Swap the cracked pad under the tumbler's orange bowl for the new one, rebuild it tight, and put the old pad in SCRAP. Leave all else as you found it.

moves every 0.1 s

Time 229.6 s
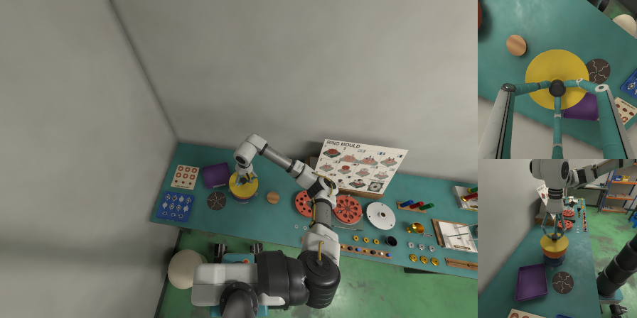C561 R505756362500600500401500516031t500478699i519511699m481512699e585698325

hold
hold
R499498499500498500500t500509498i486495496m511491496
R499498499500493500500t500499500i500500501m500500501
R499498499500475500500i501500500m499500500
R499499499500455500500t500499500i501501500m499501500
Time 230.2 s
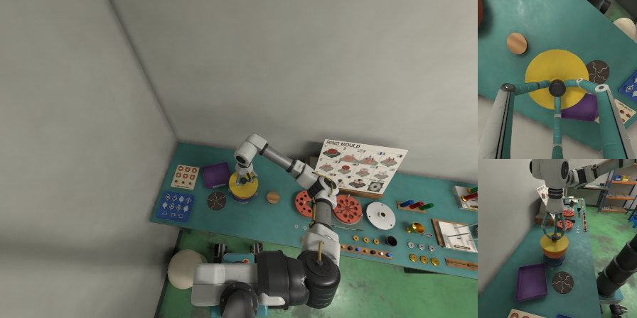C561 R505756362500600500401500512034t500477699i520512700m480512700e585697325

R499499499500440500500t500499500i501501499m499501499
R499499499500433500500t500498499i502500499m499502499
R499499499500431500500t500497500i503501500m498502500
R499499499501430500500t500498500m498501500
R499499499501430500500i502501500
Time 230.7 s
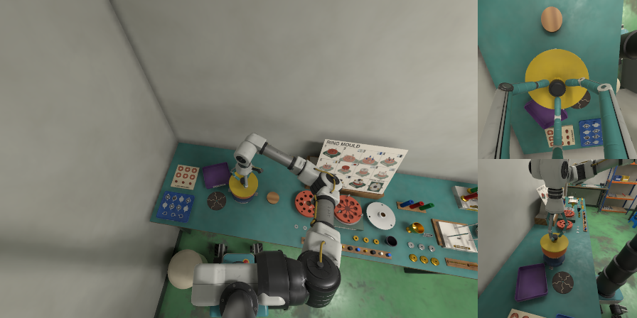C561 R505756362500600500433499426041t500473699i523513700m477514699e587691327

R499499499500430500500t500499500m499500500
R499499499500430500500i501501500
R499499499500430500500t500501501i497499500m501499501
R499499499500430500500t500503500i496498500m503498500
R499498499500434500500t500504500
